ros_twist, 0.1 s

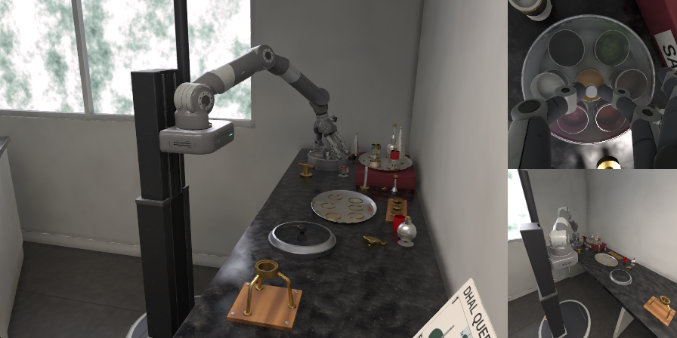R 476 649 80, 18 18 -97, 84 -54 5, 15, tips 0 -21 176, 30 96 176, 0 17 178, -30 95 176. Base. Camera 764 -1422 604, -30 91 -29, 95 31 -1

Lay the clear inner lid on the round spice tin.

twist: {linear: {x: 0.001, y: -0.006, z: -0.011}, angular: {x: 0.00, y: 0.00, z: 0.00}}
gripper: {position: 0.005}
thumb: {thumb_x: 0.000, thumb_y: -0.035, thumb_z: 0.015}
index: {index_x: 0.000, index_y: 0.010, index_z: -0.004}
middle: {middle_x: 0.000, middle_y: 0.060, middle_z: 0.022}
ring: {ring_x: 0.000, ring_y: 0.000, ring_z: 0.000}
cmd_vel: {linear: {x: 0.000, y: 0.000}, angular: {z: 0.00}}
